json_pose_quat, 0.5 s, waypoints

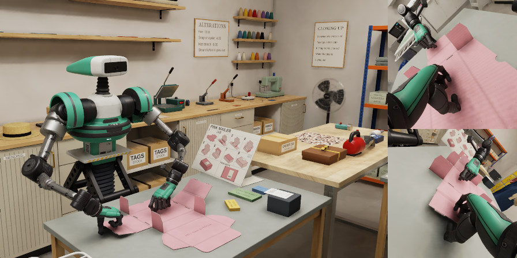R 448 -249 5, 0 17 -99, 1 99 17, 22, tips 17 21 106, 17 72 107, 7 43 74, -10 40 66, -21 39 59. L 441 14 3, 0 0 -100, 2 100 0, 22, tips 17 -21 106, 17 -72 108, 7 -44 74, -10 -40 66, -21 -39 60. Base. Camera 1655 -1031 726, -68 70 -21, 72 70 1
{"right": {"position": [0.448, -0.249, 0.005], "rotation": [0.001, -0.007, -0.996, -0.085], "gripper": 0.022, "thumb": [0.017, 0.021, 0.106], "index": [0.017, 0.072, 0.107], "middle": [0.007, 0.043, 0.074], "ring": [-0.010, 0.040, 0.066], "little": [-0.021, 0.039, 0.059]}, "left": {"position": [0.441, 0.014, 0.003], "rotation": [0.002, -0.008, -1.000, 0.000], "gripper": 0.022, "thumb": [0.017, -0.021, 0.106], "index": [0.017, -0.072, 0.108], "middle": [0.007, -0.044, 0.074], "ring": [-0.010, -0.040, 0.066], "little": [-0.021, -0.039, 0.060]}, "base": [0.000, 0.000, 0.000]}

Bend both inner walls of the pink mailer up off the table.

{"right": {"index": [0.017, 0.073, 0.107], "ring": [-0.010, 0.040, 0.065]}, "left": {"position": [0.441, 0.014, -0.021], "index": [0.016, -0.073, 0.108], "ring": [-0.010, -0.040, 0.065], "little": [-0.021, -0.040, 0.059]}}
